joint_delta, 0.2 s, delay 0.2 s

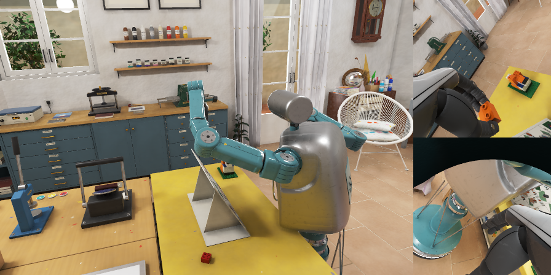R joints -57 31 96 138 131 -115 -85, 102 -398 153, 1 0 -100, 0 100 0, 96, tips 15 -12 123, 21 106 124, 4 106 125. L joints 120 24 -59 74 103 -94 -7, 537 77 399, 0 1 -100, -40 92 1, 27, tips 16 -25 125, 21 -66 126, 4 -67 125. Torso joints 200. Base. Camera -109 1136 756, 49 -81 -33, -86 -50 -5

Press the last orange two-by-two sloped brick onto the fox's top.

R498501503500503499503500t500500500i500500500 L470396426534403619656485t502485497i499511497m500503498 T499 B500500500
